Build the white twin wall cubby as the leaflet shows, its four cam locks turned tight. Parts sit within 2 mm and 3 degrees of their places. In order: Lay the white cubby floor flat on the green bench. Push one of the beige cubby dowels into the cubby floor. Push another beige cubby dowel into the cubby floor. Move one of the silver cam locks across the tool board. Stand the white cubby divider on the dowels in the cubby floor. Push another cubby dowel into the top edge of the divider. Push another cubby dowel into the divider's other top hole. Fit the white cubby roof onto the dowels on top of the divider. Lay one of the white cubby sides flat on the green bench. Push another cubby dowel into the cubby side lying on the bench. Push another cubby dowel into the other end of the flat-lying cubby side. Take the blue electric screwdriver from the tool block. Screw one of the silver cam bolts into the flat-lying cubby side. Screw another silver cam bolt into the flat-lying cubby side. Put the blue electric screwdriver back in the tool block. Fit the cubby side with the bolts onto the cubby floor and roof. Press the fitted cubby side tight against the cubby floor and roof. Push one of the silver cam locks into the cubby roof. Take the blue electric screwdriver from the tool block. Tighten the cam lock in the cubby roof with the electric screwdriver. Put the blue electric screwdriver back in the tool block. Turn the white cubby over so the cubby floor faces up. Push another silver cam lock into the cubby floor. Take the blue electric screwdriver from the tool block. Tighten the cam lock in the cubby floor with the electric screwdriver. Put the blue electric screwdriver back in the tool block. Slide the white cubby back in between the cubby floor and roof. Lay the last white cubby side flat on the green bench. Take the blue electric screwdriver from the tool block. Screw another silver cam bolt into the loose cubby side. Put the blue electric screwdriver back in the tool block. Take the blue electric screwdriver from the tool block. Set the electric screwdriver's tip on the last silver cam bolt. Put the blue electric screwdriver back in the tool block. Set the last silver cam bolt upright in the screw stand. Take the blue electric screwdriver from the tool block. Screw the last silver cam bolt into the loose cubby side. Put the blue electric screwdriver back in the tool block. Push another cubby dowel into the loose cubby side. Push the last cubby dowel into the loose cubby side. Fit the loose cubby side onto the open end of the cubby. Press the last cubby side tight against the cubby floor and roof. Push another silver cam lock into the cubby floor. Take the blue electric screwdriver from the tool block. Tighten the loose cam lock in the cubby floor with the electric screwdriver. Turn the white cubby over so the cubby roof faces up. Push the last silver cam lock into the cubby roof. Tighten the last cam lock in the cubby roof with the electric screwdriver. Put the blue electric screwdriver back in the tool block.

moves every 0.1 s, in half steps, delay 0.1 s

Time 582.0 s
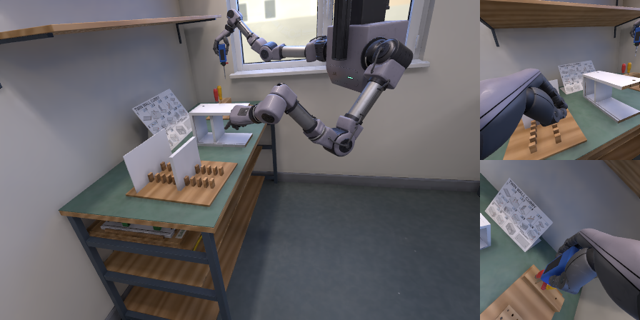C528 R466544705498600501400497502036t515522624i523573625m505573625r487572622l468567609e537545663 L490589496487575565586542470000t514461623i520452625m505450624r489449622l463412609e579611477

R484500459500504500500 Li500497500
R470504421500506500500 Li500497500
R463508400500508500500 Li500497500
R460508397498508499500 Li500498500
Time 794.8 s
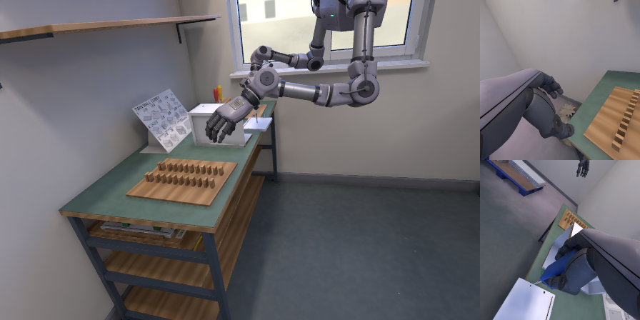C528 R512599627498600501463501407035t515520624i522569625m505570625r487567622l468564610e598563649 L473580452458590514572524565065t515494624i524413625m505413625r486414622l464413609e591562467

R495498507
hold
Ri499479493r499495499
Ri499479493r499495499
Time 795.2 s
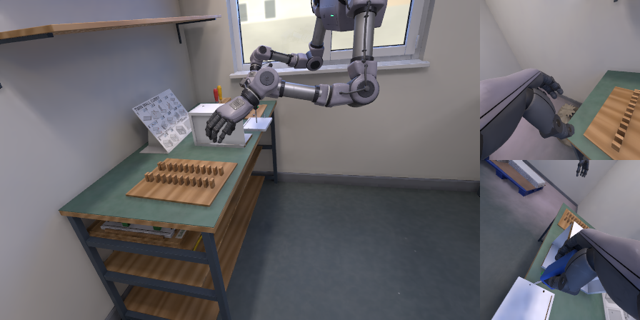C528 R511599628498600501463500407035t515520624i522569625m505570625r487567622l468564610e598562649 L473580452458590514572524565065t515494624i524413625m505413625r486414622l464413609e591562467

Ri499479493r499495499
Ri499479493r499495499
Ri499479493r499495499
Ri499479493r499495499
Ri499479493r499495499
Ri499479493r499495499
Ri499479493r499495499
Ri499479493r499494499
R501498498i499479493r499494499
R500498494i499479493r499494498
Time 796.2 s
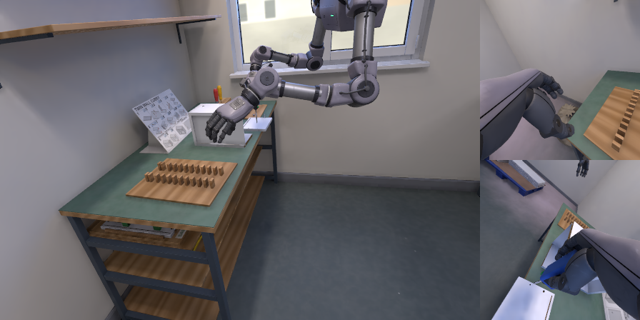C528 R511599628498600501463501407035t515520624i522569625m505570625r487567623l468564610e598562649 L473580452458590514572524565065t515494624i524413625m505413625r486414622l464413609e591562467

R500498494i499479493r499494498
Ri499479493r499494498
Ri499479493r499495499
Ri499479493r499495499
Ri499479493r499495499
Ri499479493r499494498
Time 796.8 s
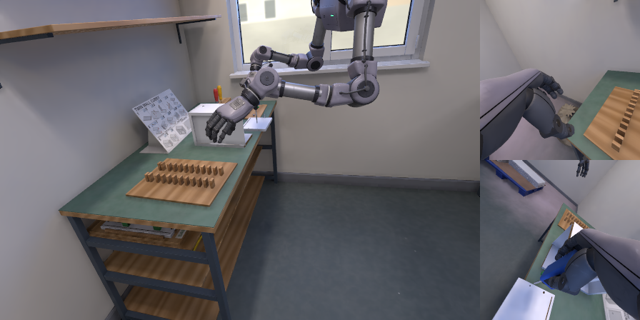C528 R512599627498600501463501407035t515520624i522569625m505570625r487567622l468564610e598563648 L473580452458590514572524565065t515494624i524413625m505413625r486414622l464413609e591562467

Ri499479493r499494498
Ri499479493r499494499
Ri499479493r499495499
Ri499479493r499495499
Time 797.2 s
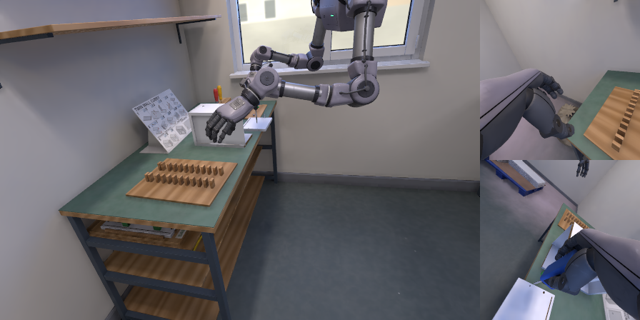C528 R512599627498600501463501407035t515520624i522569625m505570625r487567623l468564610e598563648 L473580452458590514572524565065t515494624i524413625m505413625r486414622l464413609e591562467

Ri499479493r499494498
R500498504i499479493r499494498
R500498506i499479493r499494498
R500498506i499479493r499495499
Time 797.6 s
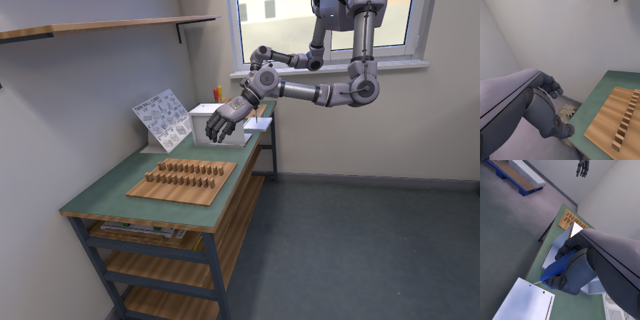C528 R512599628498600501463501407035t515520624i522569625m505569625r487567622l468564610e598562649 L473580452458590514572524565065t515494624i524413625m505413625r486414622l464413609e591562467

Ri499479493r499495499
Ri499479493r499495499
Ri499479493r499494499
Rt504539486i499479493r499494499
Ri499479493r499494498
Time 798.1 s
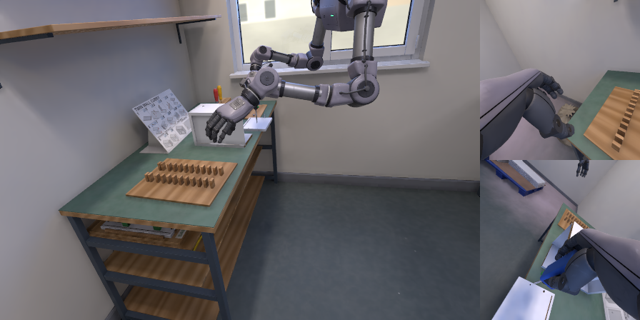C528 R512599628498600501463501407035t515520624i522569625m505570625r487567623l468564610e598562649 L473580452458590514572524565065t515494624i524413625m505413625r486414622l464413609e591562467

Ri499479493r499494498
Ri499479493r499494498
Ri499479493r499495499
Ri499479493r499495499
Rt503539486i499479493r499495499
R501498498i499479493r499495499
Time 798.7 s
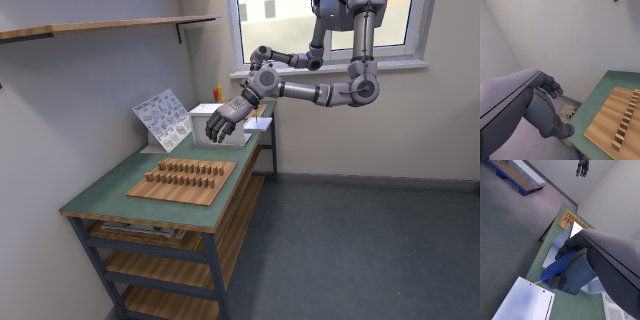C528 R512599628498600501463501407035t516520624i522569625m505569625r487567622l468564610e598562649 L473580452458590514572524565065t515494624i524413625m505413625r486414622l464413609e591562467

Ri499479493r499495498
R501498498i499479493r499494498
R501498498i499479493r499495498
R502500496i499479493r499495499
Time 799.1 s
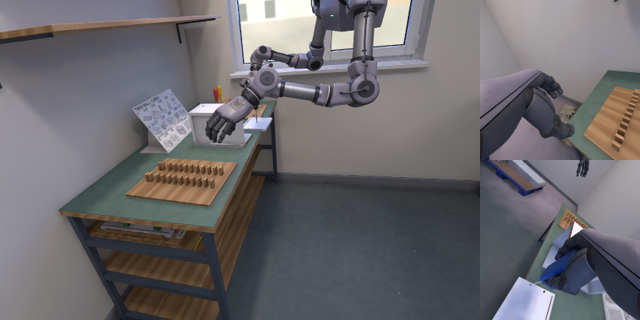C528 R512599628498600501463501407035t516520624i522569625m505569625r487567622l468564610e598562649 L473580452458590514572524565065t515494624i524413625m505413625r486414622l464413609e591562467

Ri499479493r499496499
R499498497i499479493r499496499
R499498497i499479493r499495499
R501500498i499479493r499495499
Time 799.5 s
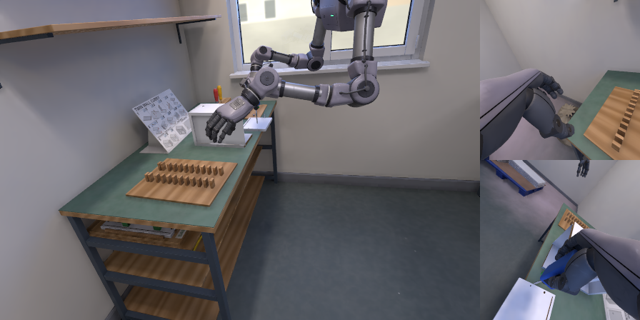C528 R512599627498600501463501407035t516520624i522569625m505569625r487567622l468564610e598563648 L473580452458590514572524565065t515494624i524413625m505413625r486414622l464413609e591562467

R501504498i499479493r499495499
R500504500t502539486i499479493r499495499
R500504500i499479493r499495499
R499502502i499479493r499495499
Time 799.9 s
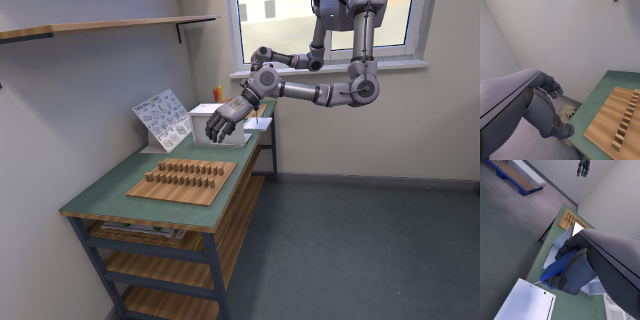C528 R512600627498600501463501407035t515520624i522569625m505570625r487567622l468564610e598563647 L473580452458590514572524565065t515494624i524413625m505413625r486414622l464413609e591562467

Rt503539486i499479493r499494498
Ri499479493r499494498
Ri499479493r499494498
Ri499479493r499495499
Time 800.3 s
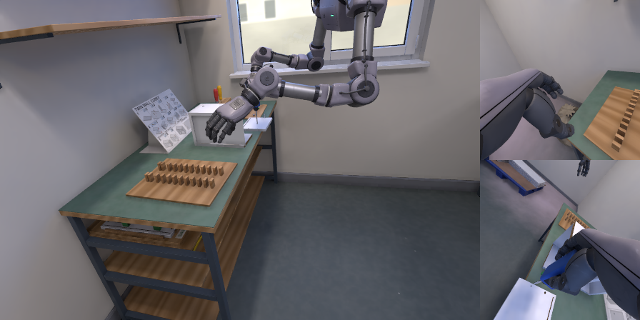C528 R512600627498600501463501407035t515520624i522569625m505570625r487567622l468564610e598563647 L473580452458590514572524565065t515494624i524413625m505413625r486414622l464413609e591562467

Ri499479493r499495499
Ri499479493r499495499
Ri499479493r499494498
R500496500i499479493r499494498
R500492500i499479493r499494498
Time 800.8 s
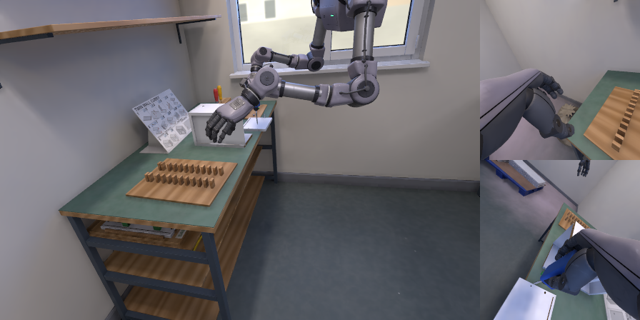C528 R512600627498600501463501407035t515520624i522569625m505570625r487567622l468564610e598563648 L473580452458590514572524565065t515494624i524413625m505413625r486414622l464413609e591562467

R500488500i499479493r499495499
R500488500t504539486i499479493r499495499
Ri499479493r499495499
Ri499479493r499495499
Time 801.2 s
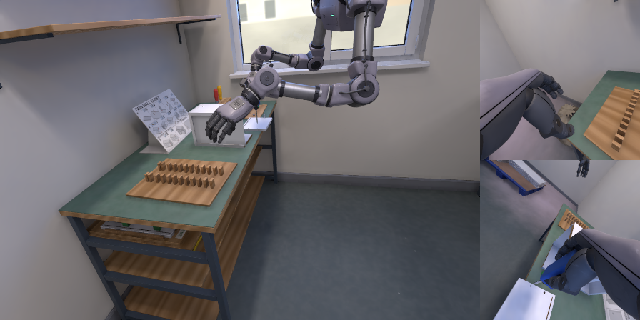C528 R512599627498600501463501407035t515520624i522569625m505570625r487567622l468564610e598563648 L473580452458590514572524565065t515494624i524413625m505413625r486414622l464413609e591562467

Ri499479493r499495499
Ri499479493r499495499
Ri499479493r499495499
Ri499479493r499494498
Ri499479493r499494498
Ri499479493r499495498
Ri499479493r499495499
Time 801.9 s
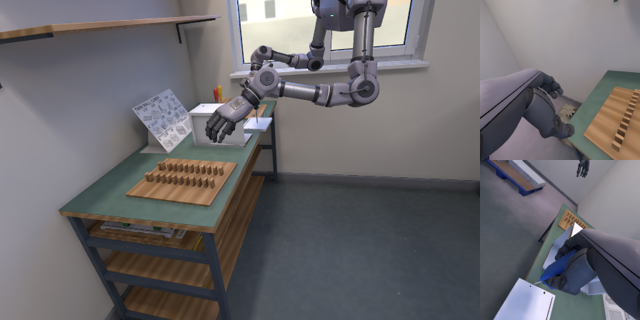C528 R512599627498600501463501407035t515520624i522569625m505569625r487567622l468564610e598563648 L473580452458590514572524565065t515494624i524413625m505413625r486414622l464413609e591562467

Ri499479493r499496499
R497498503i499479493r499496499
R495498507i499479493r499495499
R495498507i499479493r499495499
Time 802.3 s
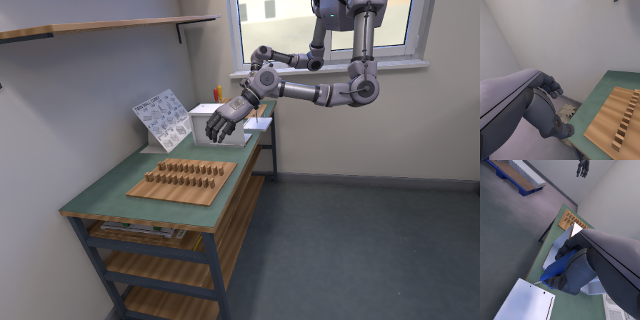C528 R512599627498600501463501407035t515520624i522569625m505569625r487567622l468564610e598562649 L473580452458590514572524565065t515494624i524413625m505413625r486414622l464413609e591562467

Ri499479493r499495499
Ri499479493r499495499
Rt503539486i499479493r499495499
Ri499479493r499495499
Ri499479493r499495499
Ri499479493r499494498
Ri499479493r499494498
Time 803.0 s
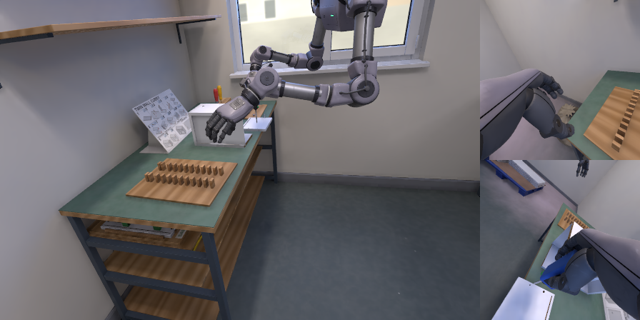C528 R511599628498600501463501407035t515520624i522569625m505569625r487567622l468564610e598562649 L473580452458590514572524565065t515494624i524413625m505413625r486414622l464413609e591562467

Ri499479493r499495498
Ri499479493r499495499
Ri499479493r499495499
R502498496i499479493r499496499
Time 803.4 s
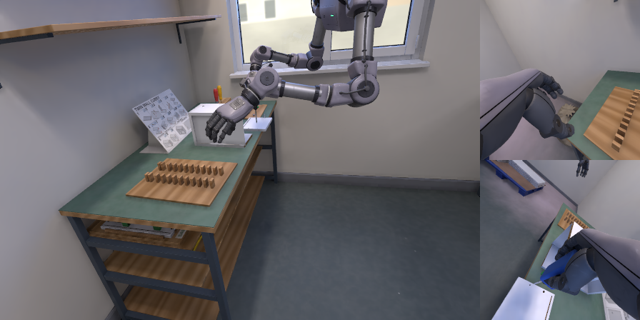C528 R511599628498600501463501407035t515520624i522569625m505569625r487567622l468564610e598562649 L473580452458590514572524565065t515494624i524413625m505413625r486414622l464413609e591562467

R501498492i499479493r499495499
Ri499479493r499495499
Ri499479493r499495499
Ri499479493r499495499
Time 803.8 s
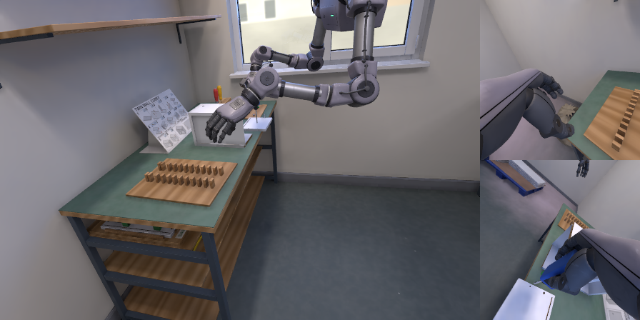C528 R512599627498600501463501407035t515520624i522569625m505570625r487567622l468564610e598563648 L473580452458590514572524565065t515494624i524413625m505413625r486414622l464413609e591562467

Ri499479493r499495498
R500498500i499479493r499494498
Ri499479493r499495499
Ri499479493r499496499
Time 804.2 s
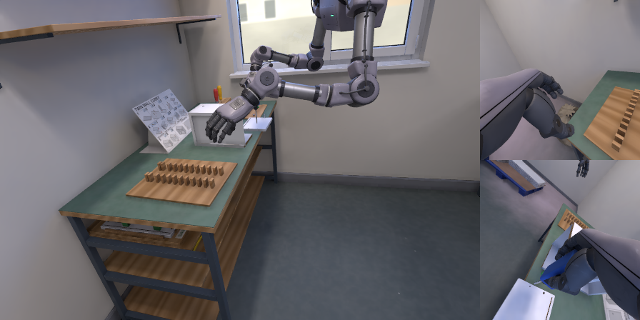C528 R512599627498600501463501407035t515520624i522569625m505569625r487567622l468564610e598563648 L473580452458590514572524565065t515494624i524413625m505413625r486414622l464413609e591562467

Ri499479493r499495499
Ri499479493r499495499
Ri499479493r499495499
Ri499479493r499495499
R498498504i499479493r499495498
R495498507i499479493r499495498
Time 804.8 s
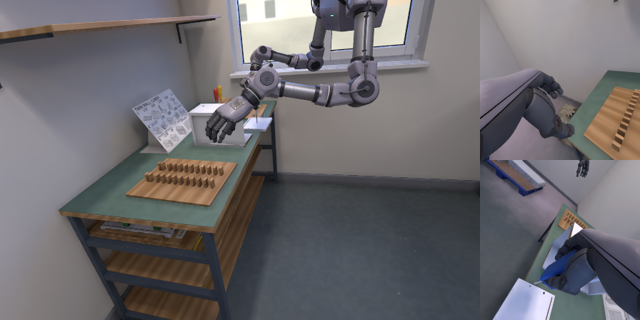C528 R512599627498600501463501407035t515520624i522569625m505569625r487567622l468564610e598563648 L473580452458590514572524565065t515494624i524413625m505413625r486414622l464413609e591562467

Ri499479493r499495499
Ri499479493r499496499
Ri499479493r499496499
Ri499479493r499495499
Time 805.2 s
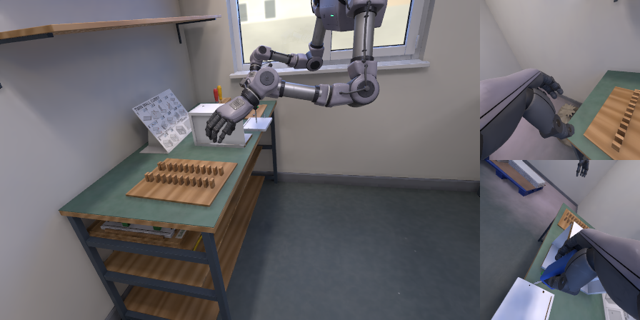C528 R511599628498600501463501407035t515520624i522569625m505570625r487567622l468564610e597562649 L473580452458590514572524565065t515494624i524413625m505413625r486414622l464413609e591562467

Ri499479493r499495499
Ri499479493r499495499
Ri499479493r499495499
Ri499479493r499495499
Ri499479493r499495499
Ri499479493r499495498
Ri499479493r499495498
R502498501i499479493r499495499
Ri499479493r499496499
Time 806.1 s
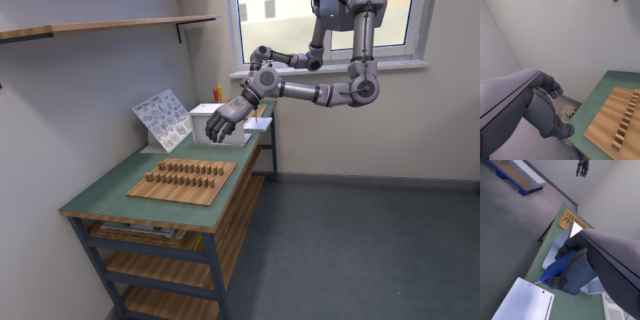C528 R511599628498600501463501407035t515520624i522569625m505569625r487567622l468564610e598562649 L473580452458590514572524565065t515494624i524413625m505413625r486414622l464413609e591562467

R503500499i499479493r499496499
Ri499479493r499495499
Ri499479493r499495499
R503498499i499479493r499495499
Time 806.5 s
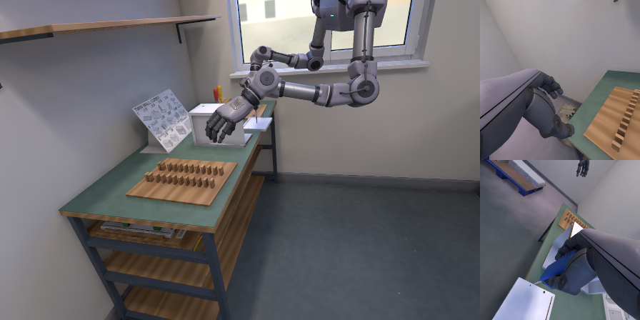C528 R512599628498600501463501407035t515520624i522569625m505570625r487567622l468564610e598563649 L473580452458590514572524565065t515494624i524413625m505413625r486414622l464413609e591562467

R503500499i499479493r499495499
R500504500i499479493r499495499
R499504502i499479493r499495499
R500504500i499479493r499495498
